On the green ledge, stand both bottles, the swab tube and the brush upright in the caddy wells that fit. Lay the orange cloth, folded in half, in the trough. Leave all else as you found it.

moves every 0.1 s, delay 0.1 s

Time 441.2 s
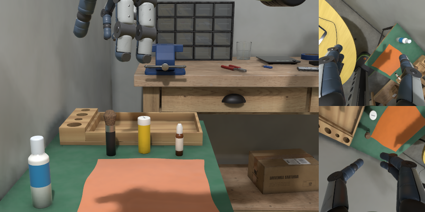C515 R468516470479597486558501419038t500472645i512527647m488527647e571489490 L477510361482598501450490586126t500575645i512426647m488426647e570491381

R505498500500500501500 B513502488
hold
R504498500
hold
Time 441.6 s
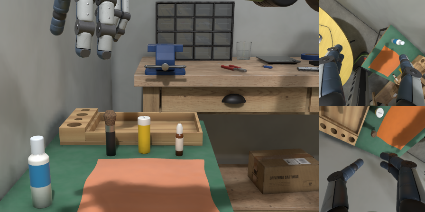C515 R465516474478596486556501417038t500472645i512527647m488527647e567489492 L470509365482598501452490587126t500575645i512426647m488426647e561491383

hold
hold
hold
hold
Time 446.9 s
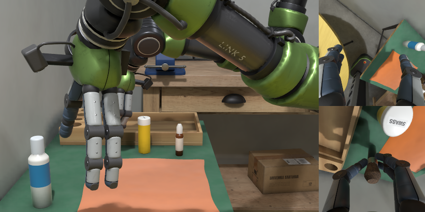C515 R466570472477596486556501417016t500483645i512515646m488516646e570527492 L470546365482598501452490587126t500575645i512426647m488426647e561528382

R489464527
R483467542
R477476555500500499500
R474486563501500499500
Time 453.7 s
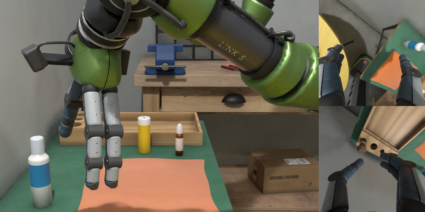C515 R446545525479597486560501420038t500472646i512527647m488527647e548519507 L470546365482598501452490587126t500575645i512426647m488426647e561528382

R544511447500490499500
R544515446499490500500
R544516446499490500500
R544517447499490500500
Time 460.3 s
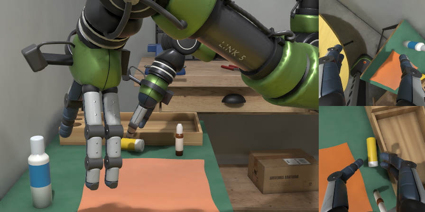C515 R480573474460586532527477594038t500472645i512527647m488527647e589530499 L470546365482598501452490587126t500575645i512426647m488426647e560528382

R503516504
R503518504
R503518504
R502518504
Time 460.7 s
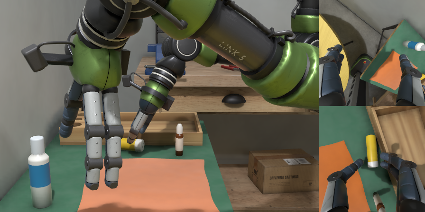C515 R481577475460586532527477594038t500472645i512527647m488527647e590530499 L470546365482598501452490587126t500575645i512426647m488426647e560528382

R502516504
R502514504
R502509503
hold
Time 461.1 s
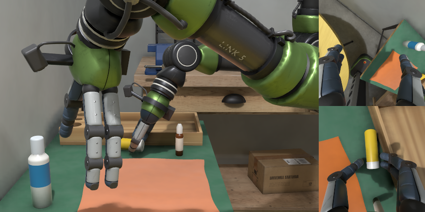C515 R481583476460586532526477594038t500472645i512527647m488527647e591530499 L470546365482598501452490587126t500575645i512426647m488426647e560528382

R501501501
Rt500504501i500495500m500495500
Ri500494500m500494500
Rt500505500i500494500
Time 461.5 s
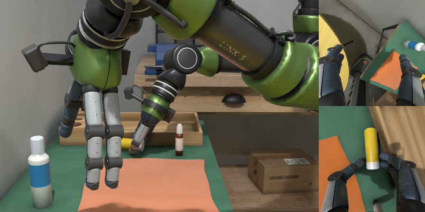C515 R481584476460586532526478594035t500473646i512525647m488525647e591530499 L470546365482598501452490587126t500575645i512426647m488426647e560528382

Rt500506500i500494500m500494500
Rt500506500i500494500m500494500
Rt500501500i500499500m500498500
Rt500505498i500496498m500497498
Rt500509496i500493497m500494497
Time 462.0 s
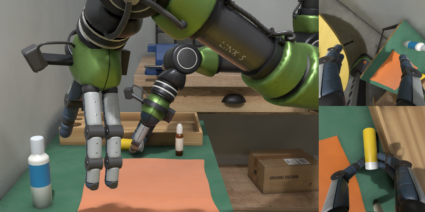C515 R481584476460586532526478594027t500476646i512520647m488520647e591530499 L470546365482598501452490587126t500575645i512426647m488426647e560528382

Rt500512496i500491497m500491497
Rt500510497i500493498m500493498
Rt500507498i500494498m500494498
hold
hold
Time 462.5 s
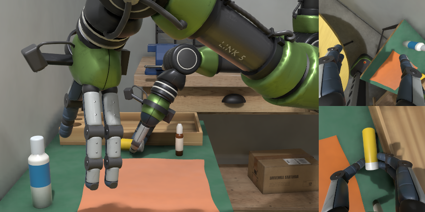C515 R481585476460586532526477594025t500478645i512519647m488520646e591530499 L470546365482598501452490587126t500575645i512426647m488426647e560528382

R501493500
R500487501
R497480504503498501500
R494478508506496502500
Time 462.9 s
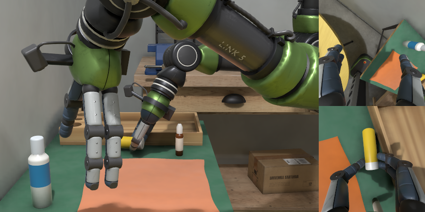C515 R481582477460586532526477594025t500478645i512519646m488520646e591530499 L470546365482598501452490587126t500575645i512426647m488426647e560528382

R489480513512493503500
R485485518516490504500
R481488522521487504500
R479489524524485504500
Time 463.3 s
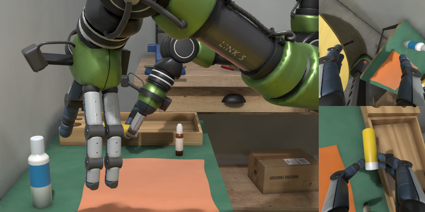C515 R477576481454579540519465592025t500478645i512519646m488520646e589530499 L470546365482598501452490587126t500575645i512426647m488426647e560528382

R476486525527483504500
R474484526529481504500
R473482525531479502500
R473481525533478501500
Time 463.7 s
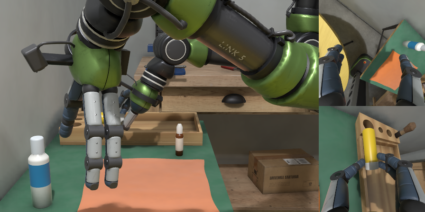C515 R468571490440562552503438578025t500478645i512519646m488520646e585530498 L470546365482598501452490587126t500575645i512426647m488426647e560528382

R473480523535477499500
R473480522537477497500
R473479520537477494500
R474480518538477492500t500509498i500493498m500493498
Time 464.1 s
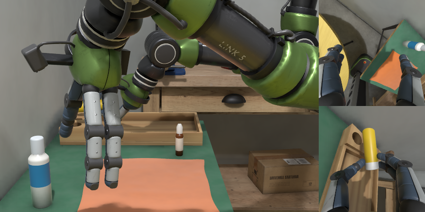C515 R457564498426540554484411544025t500478645i512519646m488520646e580529497 L470546365482598501452490587126t500575645i512426647m488426647e560528382

R476480516538477489500t500508498i500494498
R478483514538478487500
R480484513537479485500t500507498m500494498
R482487513536480483500t500508497i500493498m500493498
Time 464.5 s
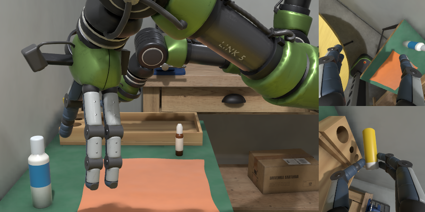C515 R448557504416527547467406494025t500478645i512519646m488520646e574528496 L470546365482598501452490587126t500575645i512426647m488426647e561528382

R484488514535481481500t500509497i500492498m500492498
R486490514534483480500t500510497m500491498
R489491514532485479500
R492492514530488479500
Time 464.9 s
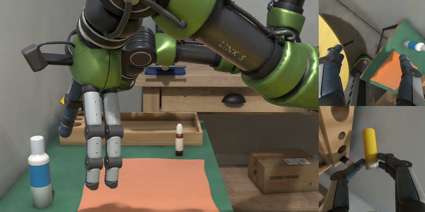C515 R442553508412528539454427449025t500478645i512519647m488520647e569527495 L470546365482598501452490587126t500575645i512426647m488426647e561528382

R494492515528490478500m500491497
R496493516526491479500
R498493516524493480500
R500494515522494481500
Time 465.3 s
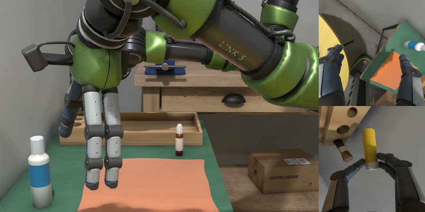C515 R440551513416538539448462424025t500478645i512519647m488520647e563525494 L470546365482598501452490587126t500575645i512426647m488426647e561528382

R500495514519496483500
R501498512516497485500
R501505510512498488500t500508498m500493498
R501512507508499492500t500507498i500494498m500494498
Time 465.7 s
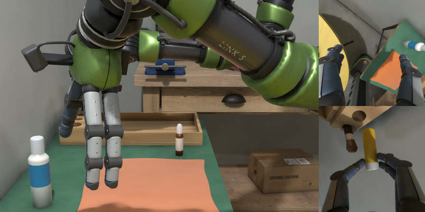C515 R440550518422545544447491415025t500478645i512519647m488520647e560524494 L470546365482598501452490587126t500575645i512426647m488426647e561528382

R501514504505499495500
R502513502
R502509500
R502506500
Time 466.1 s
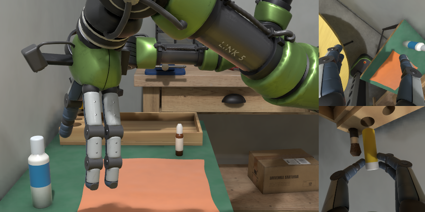C515 R440555519424547546448499415025t500478645i512519647m488520647e558523494 L470546365482598501452490587126t500575645i512426647m488426647e561528382

R501504500
hold
hold
hold
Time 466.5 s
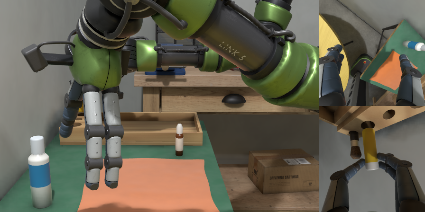C515 R440557519424547546448499415025t500478645i512519647m488520647e558523494 L470546365482598501452490587126t500575645i512426647m488426647e561528382

R502502500499500501500
R503504500498500501500
R503506500
R502506500
R501508501
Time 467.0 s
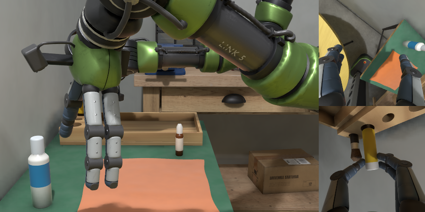C515 R440558519424547545448497415025t500478645i512519647m488520647e559523494 L470546365482598501452490587126t500575645i512426647m488426647e561528382

R501510500
R501514501
R501517500
R501518501
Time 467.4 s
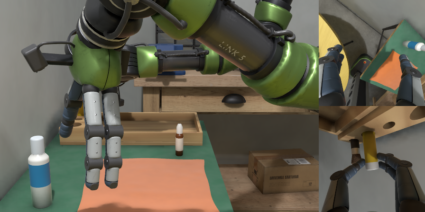C515 R440562519424547545448497415025t500478645i512519647m488520647e558523494 L470546365482598501452490587126t500575645i512426647m488426647e561528382

R501516500
R501512500
R501509500
hold
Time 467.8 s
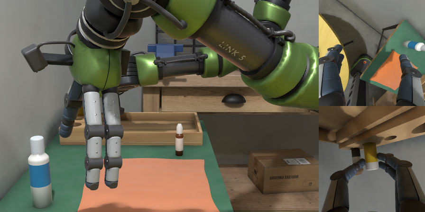C515 R440568519424547545448497415025t500478645i512519647m488520647e557523493 L470546365482598501452490587126t500575645i512426647m488426647e561528382

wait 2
R501500501
R501501501t500505499i500495499m500495499
Rt500502500i500498500m500498500
Rt500499500i500501500m500501500
Rt500498500i500502500m500502500
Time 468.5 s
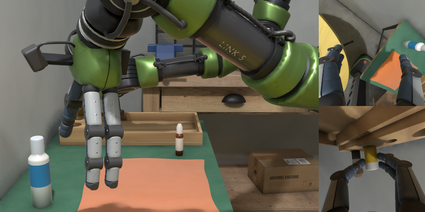C515 R440569519424547545448497415026t500477645i512519647m488521647e557522493 L470546365482598501452490587126t500575645i512426647m488426647e561528382

Rt500497500i500503500m500503500
Rt500496500i500504500m500504500
Rt500498500i500505500m500504500
hold
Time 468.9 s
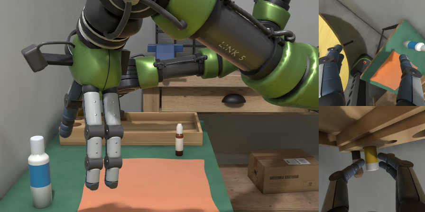C515 R440569519424547545448497415032t500474646i512522647m488524647e557522493 L470546365482598501452490587126t500575645i512426647m488426647e561528382

hold
hold
R502499500
R506497498
R510494495
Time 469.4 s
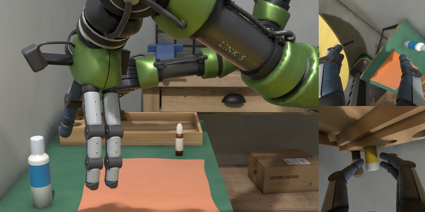C515 R440569519424547545448497415036t500473646i512526647m488526647e557522493 L470546365482598501452490587126t500575645i512426647m488426647e561528382

R514491493
R516489492
R516483492
R514478492
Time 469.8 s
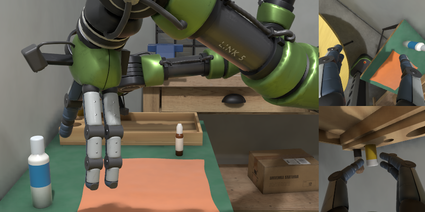C515 R444567517424547545448497415036t500473645i512526647m488526647e561524493 L470546365482598501452490587126t500575645i512426647m488426647e561528382

R512476494
R510478496
R506485498
R503492499
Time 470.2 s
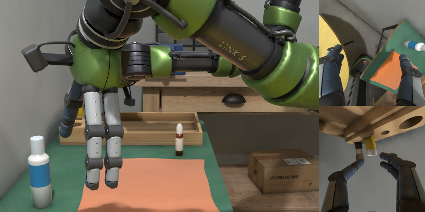C515 R448559514424547545448497415036t500473645i512526647m488526647e566526494 L470546365482598501452490587126t500575645i512426647m488426647e561528382

hold
hold
R506504494499496496500t500504500i500495500m500495500
R511508487498492491500t500505500i500494500m500494500
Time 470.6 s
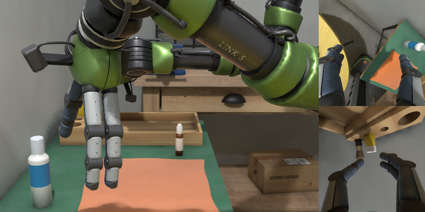C515 R449558514424547545448497415036t500473645i512526647m488526647e566526494 L470546365482598501452490587126t500575645i512426647m488426647e561528382

R518511478496487485500t500505500i500494500m500494500
R523512472496483482500t500505500i500495500m500495500
R529512467496478479500t500503499i500497499m500497499
R534511463496474477500t500502500
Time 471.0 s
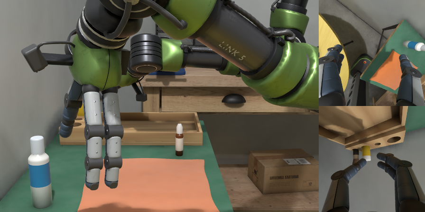C515 R455562506428562531462502407023t500479645i512519647m488519647e571527494 L470546365482598501452490587126t500575645i512426647m488426647e561528382

R540508459496470476500i500499500m500499500
R545505458497467476500
R550500459499464477500
R553496461500462479500
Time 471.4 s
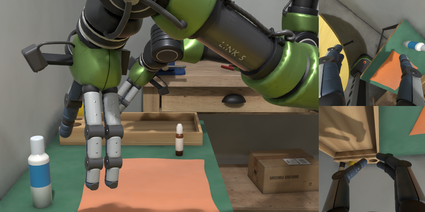C515 R469565491442582504498504400021t500480645i512518647m488518647e582529496 L470546365482598501452490587126t500575645i512426647m488426647e561528382

R555491464502460481500
R555487468503460483500
R553484474504461486500
R550483479504463489500
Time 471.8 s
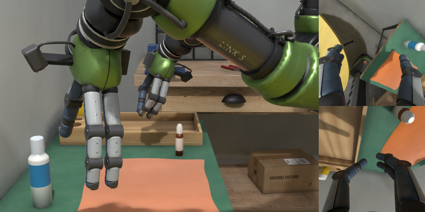C515 R488563478465592485544502410020t500480645i512518647m488518647e593530500 L470546365482598501452490587126t500575645i512426647m488426647e560528382

R544485484504467492500
R538488488504471494500
R528497492503478496500
R520505495502485498500
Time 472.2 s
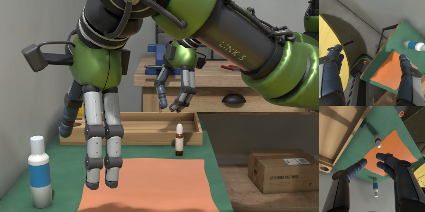C515 R503558472481596480575501434020t500480645i512518647m488518647e602529504 L470546365482598501452490587126t500575645i512426647m488426647e560528382

R511511498501492499500
R506511499
R503509500
R502506500
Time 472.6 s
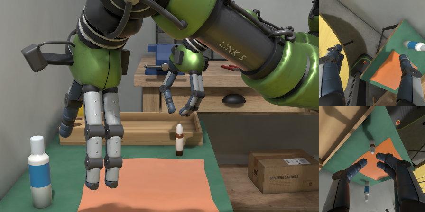C515 R507561471485597479581500442020t500480645i512518647m488518647e606529506 L470546365482598501452490587126t500575645i512426647m488426647e560528382

R501504501
hold
R501501501
hold
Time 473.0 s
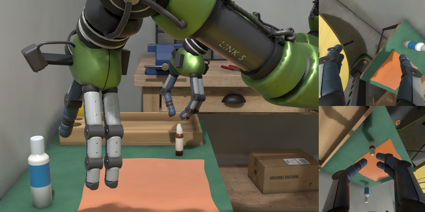C515 R507563471485597479581500441020t500480645i512518647m488518647e607529506 L470546365482598501452490587126t500575645i512426647m488426647e560528382

R501500500
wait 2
R500508501
R500516501
R501523501
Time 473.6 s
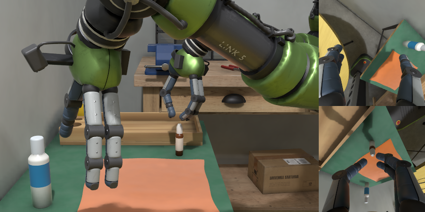C515 R507564471485597479581500441020t500480645i512518647m488518647e607529506 L470546365482598501452490587126t500575645i512426647m488426647e560528382

R501523501t500504500i500495500m500495500
R501518501t500505500
R501511501t500505500i500494500m500494500
Rt500505500i500494500m500494500
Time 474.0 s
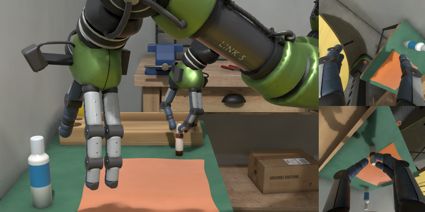C515 R507571471485597479581500441013t500484645i512514647m488514647e608528507 L470546365482598501452490587126t500575645i512426647m488426647e560528382

Rt500505500i500494500m500494500
Rt500501500i500494500m500494500
Rt500503498i500497498m500497498
Rt500505498i500497498m500497498
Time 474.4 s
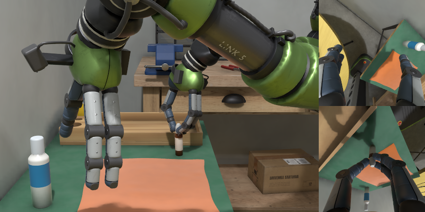C515 R507572471485597479581500441007t500486646i512510648m488510648e608528507 L470546365482598501452490587126t500575645i512426647m488426647e560528382

Ri500498498m500498498
Rt500506498i500496499m500496499
hold
hold
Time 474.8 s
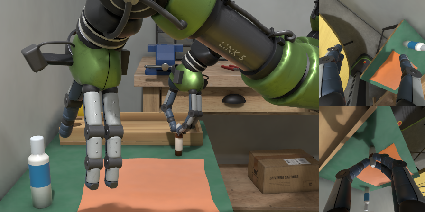C515 R507572471485597479581500441006t500488645i512510647m488510647e609528507 L470546365482598501452490587126t500575645i512426647m488426647e560528382

R501498500
R499491501
R495482503
R483474510
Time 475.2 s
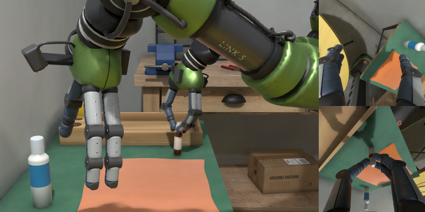C515 R507571471485597479581500441005t500488645i512510647m488510647e608528507 L470546365482598501452490587126t500575645i512426647m488426647e560528382

R468471518
R452474527
R441481533501500499500
R436487537
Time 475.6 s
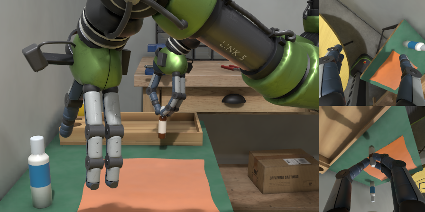C515 R495562478485597479581500441005t500488645i512510647m488510647e600530502 L470546365482598501452490587126t500575645i512426647m488426647e560528382

R434490538
R434492538
R434492538
R433492538502500501500
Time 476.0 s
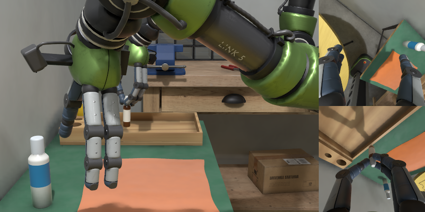C515 R471559490486597479581499442005t500488645i512510647m488510647e579529498 L470546365482598501452490587126t500575645i512426647m488426647e560528382

R434492537
R437494535
R443496532501500500500
R457498525
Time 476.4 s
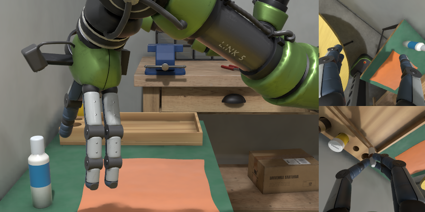C515 R449557503486597481581500442005t500488645i512510647m488510647e557523501 L470546365482598501452490587126t500575645i512426647m488426647e561528382

R471500517
R486502508
R495502503
R500502501
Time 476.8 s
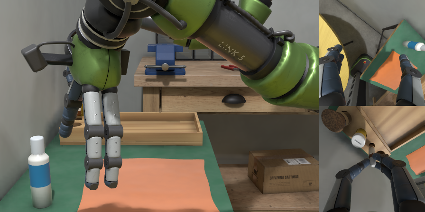C515 R438557509487597481581500442005t500488645i512510647m488510647e546517503 L470546365482598501452490587126t500575645i512426647m488426647e561528382

R501502500500501501500
hold
hold
hold
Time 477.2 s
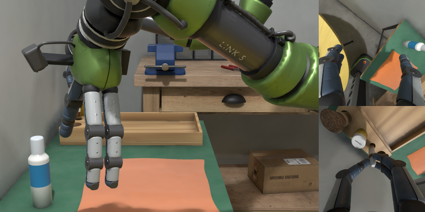C515 R438558509486597481581500441005t500488645i512510647m488510647e546517503 L470546365482598501452490587126t500575645i512426647m488426647e561528382

hold
R502499501500500499500
R502500501499500497500
hold
R501502500
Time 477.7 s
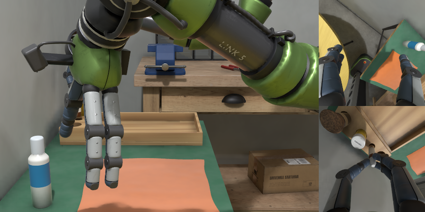C515 R439558509488597481581499441005t500488645i512510647m488510647e545517503 L470546365482598501452490587126t500575645i512426647m488426647e561528382

R501503500
R501503500
R502505500
R502508500
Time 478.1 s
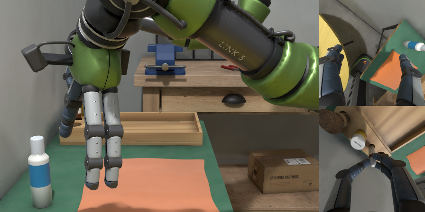C515 R438559509489597480581498441005t500488645i512510647m488510647e545517503 L470546365482598501452490587126t500575645i512426647m488426647e561528382

R502514500t500504499i500495498m500495498
R501517501
R501518501
R501516501
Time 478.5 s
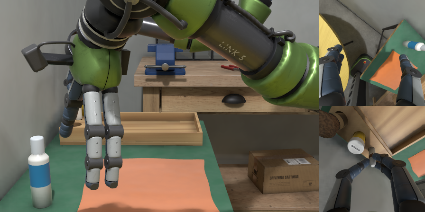C515 R439564509489597480581498441005t500487646i512510647m488510647e545517503 L470546365482598501452490587126t500575645i512426647m488426647e561528382

R501513500
R501509500
hold
hold
